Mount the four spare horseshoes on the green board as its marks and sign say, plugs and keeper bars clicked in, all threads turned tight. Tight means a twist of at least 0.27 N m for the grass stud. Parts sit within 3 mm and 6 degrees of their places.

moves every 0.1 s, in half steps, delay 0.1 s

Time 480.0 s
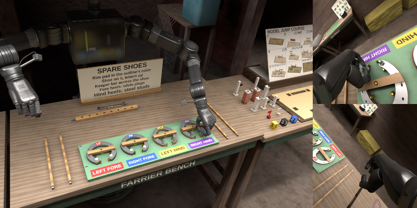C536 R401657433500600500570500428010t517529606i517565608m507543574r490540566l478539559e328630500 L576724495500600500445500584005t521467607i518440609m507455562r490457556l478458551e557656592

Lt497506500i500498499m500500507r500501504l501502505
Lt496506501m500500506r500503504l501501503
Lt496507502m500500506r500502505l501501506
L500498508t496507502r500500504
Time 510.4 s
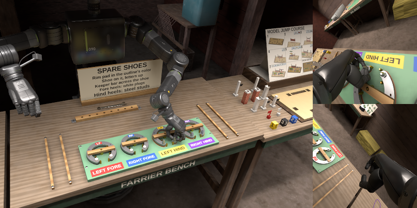C536 R401657433501600500570500428010t517529606i517565608m507543574r490540566l478539559e328631500 L540724480500600500407500538001t521466607i518443609m506455563r490458556l478458551e542662564

L499500498498512501500
L499500498500514500500
L499500498500512500500
L499500498500508500500
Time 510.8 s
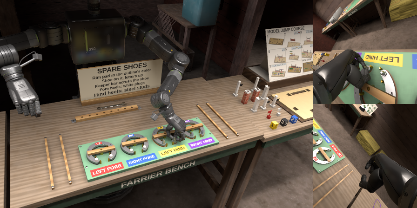C536 R401657433501600500570500429010t517529606i517565608m507543574r490540566l478539559e328631499 L540724480500600500410500543001t521466607i518443609m506455563r490458556l478458551e543662566

Lt498476483
hold
hold
L499500498500508502500
L499500498500512502500
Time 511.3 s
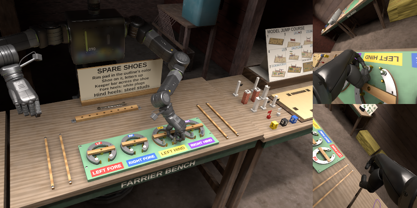C536 R401657433501600500570500429010t517529606i517565608m507543574r490540566l478539559e328631499 L540724480500600500411500545001t521466607i518443609m506455563r490458556l478458551e543662566

L499500498500514500500
L499500498500512500500
hold
hold
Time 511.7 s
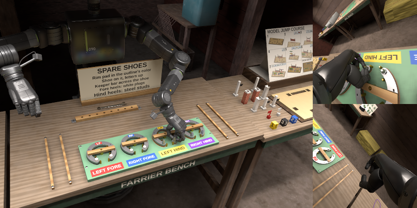C536 R401657433501600500570500429010t517529606i517565608m507543574r490540566l478539559e328631500 L540724480500600500414500551002t521466607i518443609m506455563r490458556l478458551e544662567

L499500498498508500500
L499500498498512500500t497476483i506524479e507492504
L499500498500514500500
L497500495500514502500
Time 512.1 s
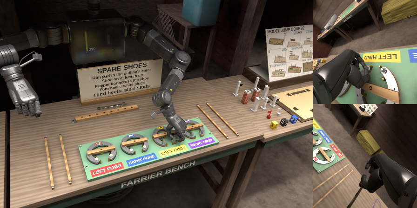C536 R401657433501600500570500429010t517529606i517565608m507543574r490540566l478539559e328631499 L541724480500600500416501554002t521466607i518443609m506455563r490458556l478458551e545661568

hold
L497500497
L497500497500504500500
hold
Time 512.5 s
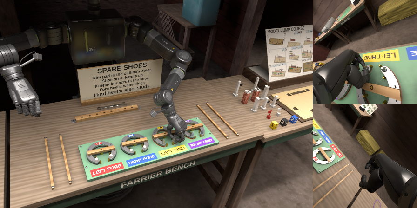C536 R401657433501600500570500429010t517529606i517565608m507543574r490540566l478539559e328631499 L541724480500600500419500558002t520466607i518442609m506455563r490458556l478458551e546661569

hold
Lt498487492i503514491
Lt500501500i500501500
L497498497i500499500
Lt501502500i500498500
Lt500502500i500498500
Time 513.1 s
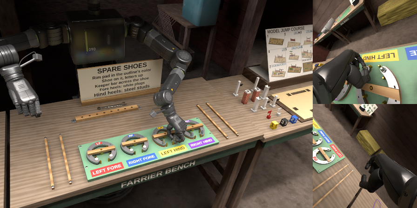C536 R401657433501600500570500428010t517529606i517565608m507543574r490540566l478539559e328631499 L540724479500600500420500559004t520467607i518441609m506455563r490458556l478458551e546660569

Lt500503500i500498500
Lt499504500i499494499m500501504r500500503l501502502
Lt498502500i499496499m500501507r500501504l501502503
Lm500501508r500503504l501502506
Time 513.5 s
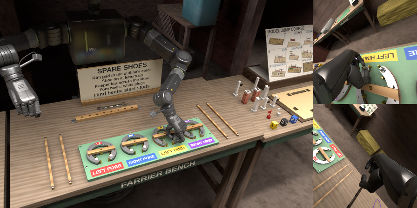C536 R401657433501600500570500428010t517529606i517565608m507543574r490540566l478539559e328631500 L540724479500600500420500560009t520471607i518437608m506456565r490458558l479459552e546660569

Lt498499500m500500506r500501505
Lm500500504r500501505l500501503
L501496502r500500504l500500502
Lm500500502l500500502
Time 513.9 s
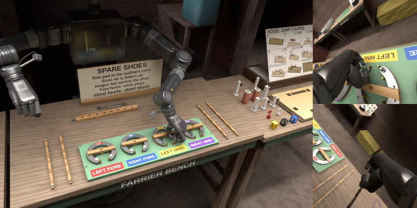C536 R401657433501600500570500428010t517529606i517565608m507543574r490540566l478539559e328631500 L540724479500600500420500560009t518470607i517435608m506457573r490460564l479461558e546660569

hold
Lr500500501
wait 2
L501490502
L501482502
L501474502
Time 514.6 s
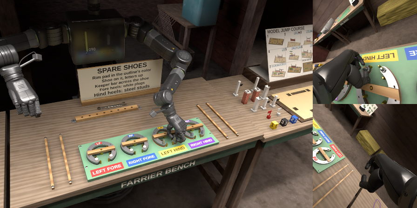C536 R401657433501600500570500429010t517529606i517565608m507543574r490540566l478539559e328631500 L540723479500600500420500560009t518470607i517435608m506457574r490460566l479461559e546660569

L500470502
L500468502
L500466502
L505456505
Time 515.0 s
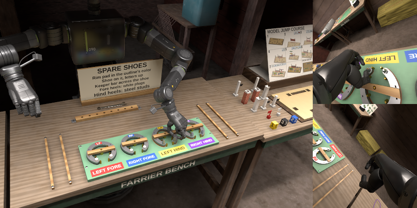C536 R401657433501600500570500429010t517529606i517565608m507543574r490540566l478539559e328631500 L540718479500600500420500560009t518470607i517435608m506457574r490460566l479461559e547658569

L510444509
L530438519
L548442530500494500500e526464529
L556460532500472500500
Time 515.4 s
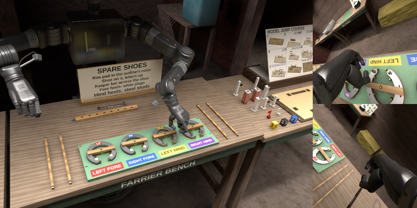C536 R401657433501600500570500429010t517529606i517565608m507543574r490540566l478539559e328631500 L542708481500600500420500560009t518470607i517435608m506457574r490460566l479461559e550654571

L551480528500446502500
L544498525500428502500
L540506524502420500500
L536512521502418499500
